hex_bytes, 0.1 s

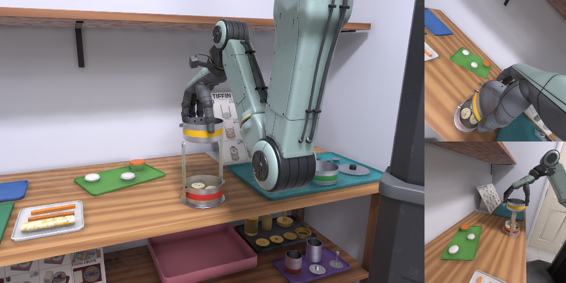R -33 198 930, 2 100 0, -53 1 85, 115, tips 24 -7 149, 27 133 145, 4 122 148, -18 115 146. Base. Camera 433, 0 26 97, 100 -1 0

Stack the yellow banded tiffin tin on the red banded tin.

80080385E80080080021F800800800800800800800800800800800800800800800
